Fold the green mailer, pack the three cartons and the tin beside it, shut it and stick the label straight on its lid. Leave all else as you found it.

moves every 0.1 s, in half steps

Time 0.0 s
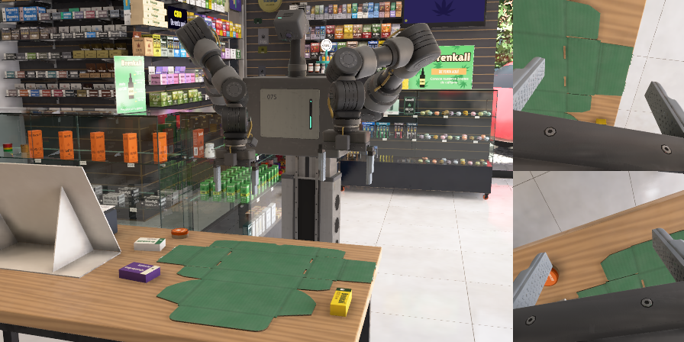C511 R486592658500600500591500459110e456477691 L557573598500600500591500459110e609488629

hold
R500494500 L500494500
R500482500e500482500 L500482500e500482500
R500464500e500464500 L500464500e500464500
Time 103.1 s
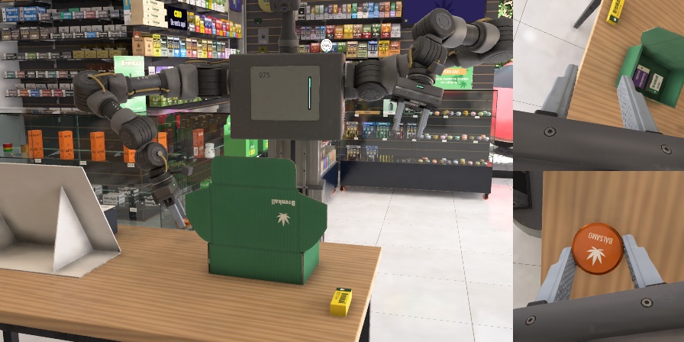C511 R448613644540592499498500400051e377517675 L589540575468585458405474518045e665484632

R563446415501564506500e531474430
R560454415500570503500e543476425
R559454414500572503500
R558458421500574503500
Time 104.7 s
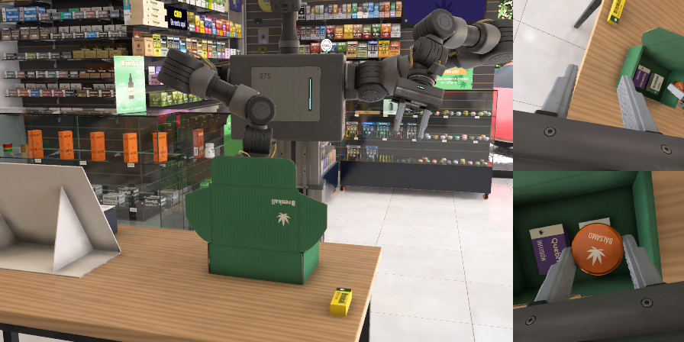C511 R496598587487592462406500533051e452502620 L589541575468585458405474518045e665485632

R511570489e536546493
R500574500
R496566502
R499550502
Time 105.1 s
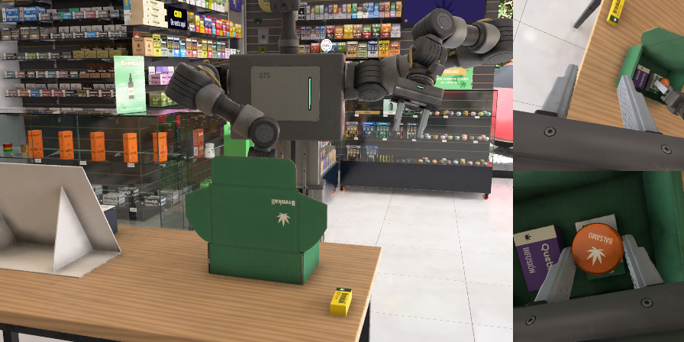C511 R496612586486591462406500534051e457512619 L589541575468585458405474518045e665484632

R499534502
R502516501
R499506502
hold
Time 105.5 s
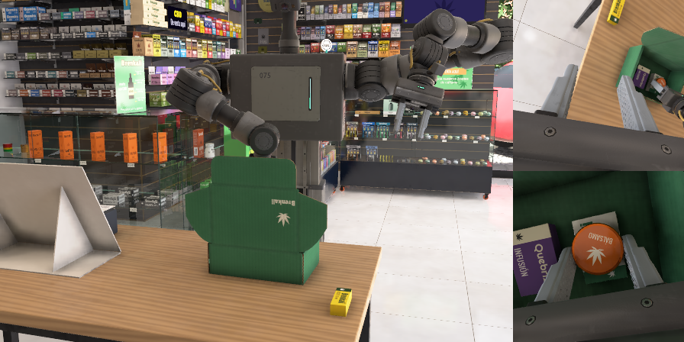C511 R497615586486591462406500534051e457515619 L589541575468585458405473518045e665485632

hold
hold
R500500500500500500514 L474532478505502496511
R500494500 L446564456512504491500
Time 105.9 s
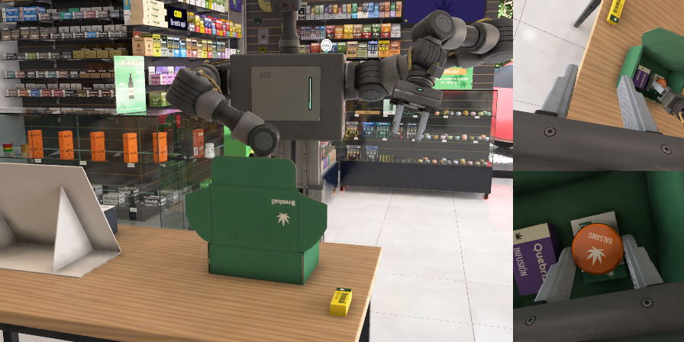C511 R497615587486591462406500534051e457516619 L586544572469586460405474518045e663484630

R498470499 L427598444520504487500
R497442498 L423610443522502484500
R500422500 L426614442525500484500e377516400
R495418504 L433604446522498484500
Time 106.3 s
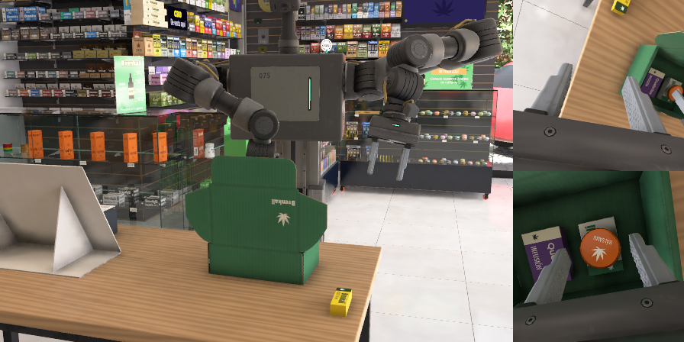C511 R496603586486591462406500534065e456508619 L572565561478594475403482516056e642486610

R465414513498500499500e453428512 L456566466515498491500
R428408525498500496500e410418524 L478528486
R399410536495498494500e377424539
R389416543493496492500e360434554
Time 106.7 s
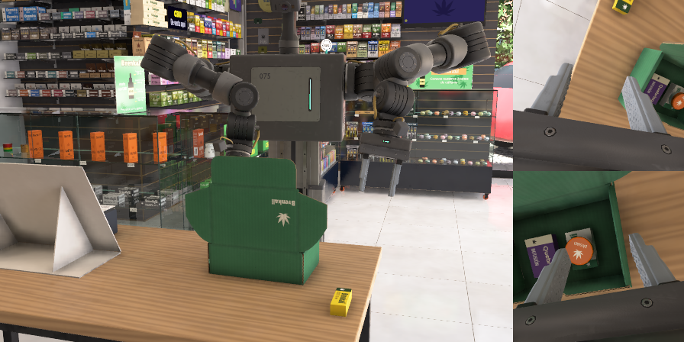C511 R482586591489591459406504533065e441494623 L568571557481596479402484515056e631488603

R384420542495496491500e352442570 L500498503
R387422539495496491500e350450586
R388420537495496491500e352458603
R388418537495496491500e356464621
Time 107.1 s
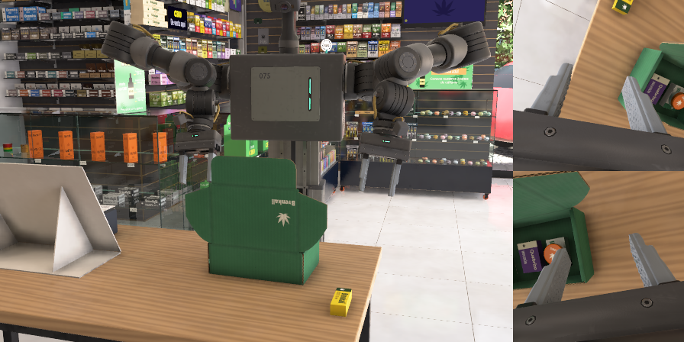C511 R462572598496589455405511530065e412483639 L568571557481596479402484515056e632488603

R391414537493496489500e366474637
R392414535493494489500e377486650
R393414534493494489500
R392412532496494489500
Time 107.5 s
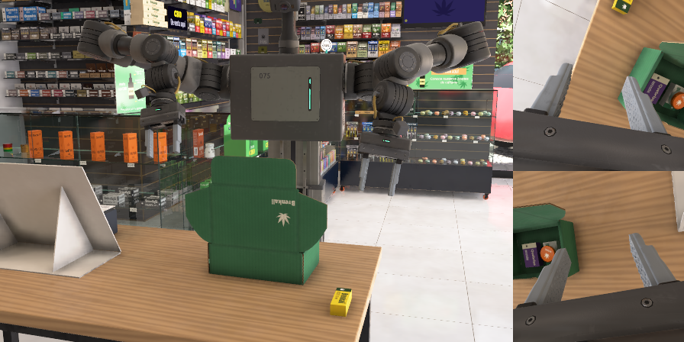C511 R441555605504587451405519526065e387480668 L568571558481596479402483515056e632488603

R390414531496496489500
R396422530496496489500
R431450520496498492500
R473480509
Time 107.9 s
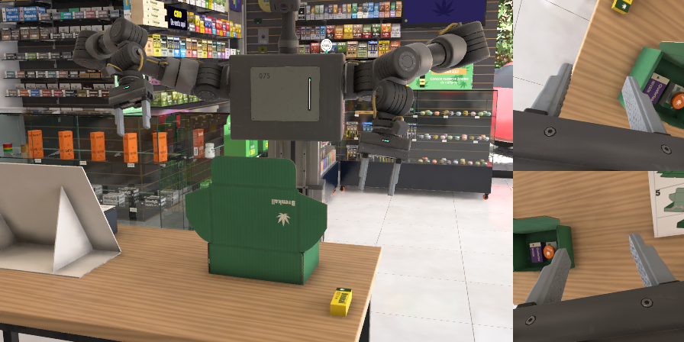C511 R421540611512585448406527522065e375486694 L567571558481596478402484515056e632488603

R498498499
hold
hold
hold
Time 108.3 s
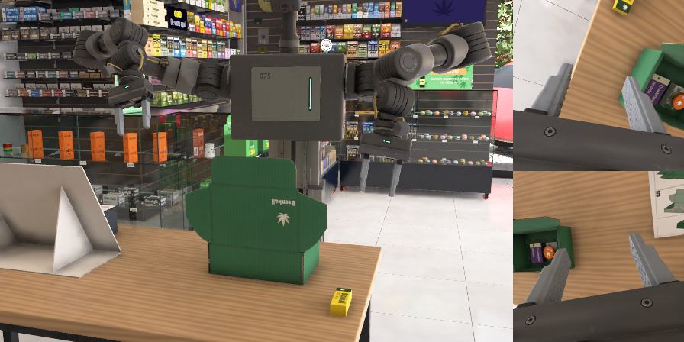C511 R421540611512585449406527522065e375486694 L568571557481596479402483515056e632488603

hold
R498500503 L499496504
L499496504
R500500500
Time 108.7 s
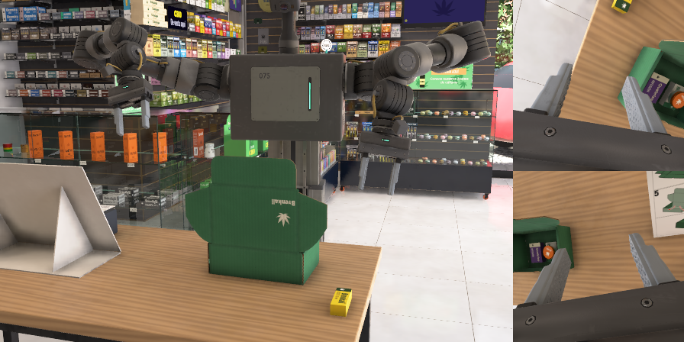C511 R421540611512585448406527522065e375486694 L568571558481596479402484515056e632488603

hold
hold
B502500501
B511500507
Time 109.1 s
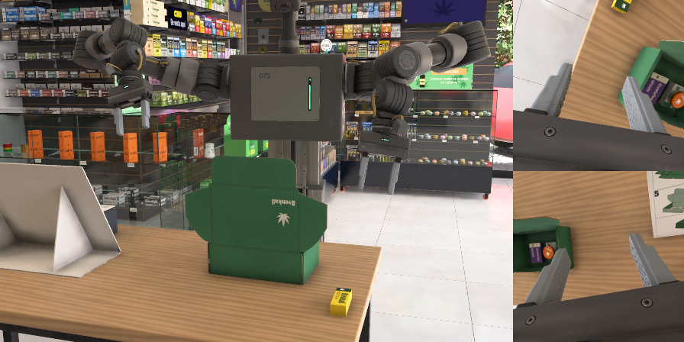C511 R421540611512585448406527522065e375486694 L568570558481596478402484515056e632488603

B524500515
B531501520
L501508488 B526501518
B513500510
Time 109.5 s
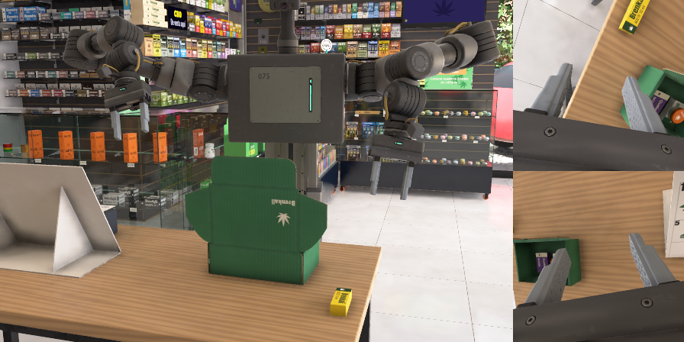C511 R424541593514585450405526518065e374486677 L573572547482596478402484510056e635488597

hold
hold
hold
hold
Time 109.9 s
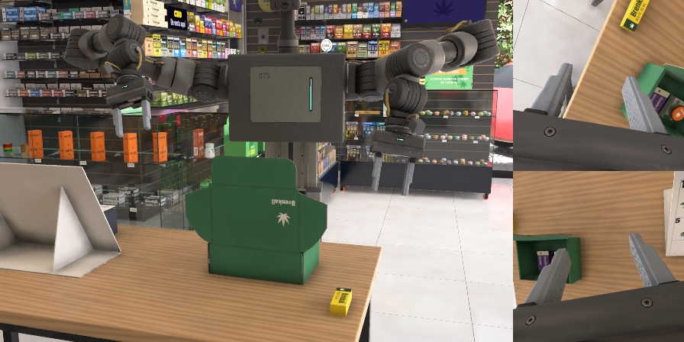C511 R424539597514584448405527518065e374486675 L573569551482596477402484510056e635488598

hold
hold
hold
hold
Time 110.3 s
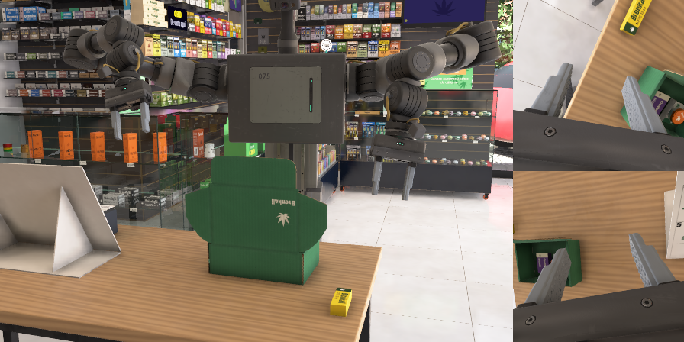C511 R424540594514585449405527518065e374486675 L573571548482596478402484510056e635488597

hold
hold
L467530467503502500500
L437560438507504501500
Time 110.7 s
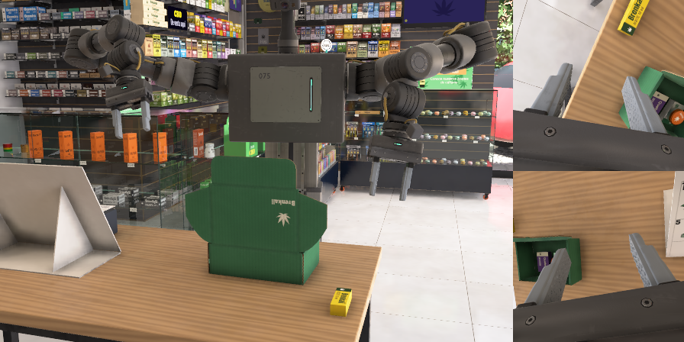C511 R424540595514585449405527518065e374486675 L572572548482596478402483510056e633489596

L422580417511506499500
L430582408511510496500
L432580402507514491500
L432578405501518486500e315558468
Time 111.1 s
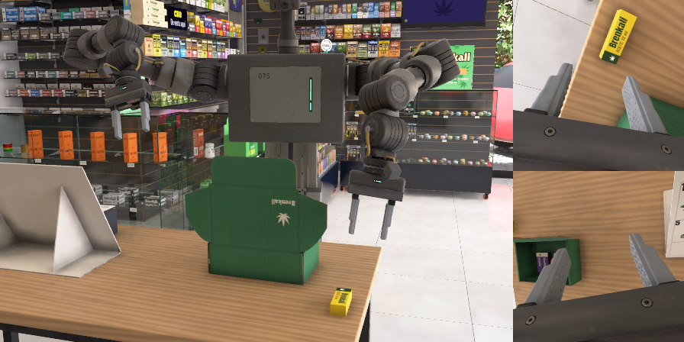C511 R424540595514585449405526518065e374486675 L556589528484598487402486517056e606500585

L421576426492522481500
L410578446482524478500
L434554474484516485500
L469524491491508493500
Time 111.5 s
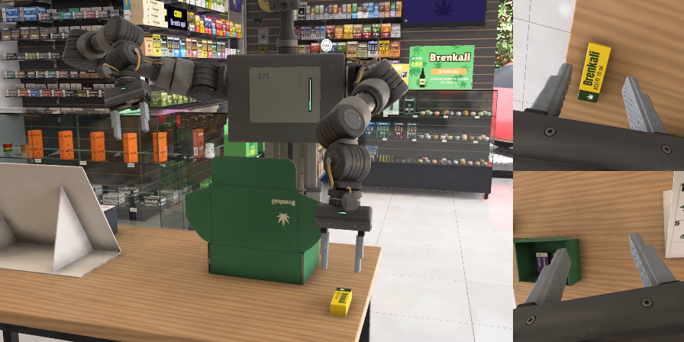C511 R423540595514585449405527518065e374486675 L542602519494598481404499529056e575512584

hold
hold
hold
hold
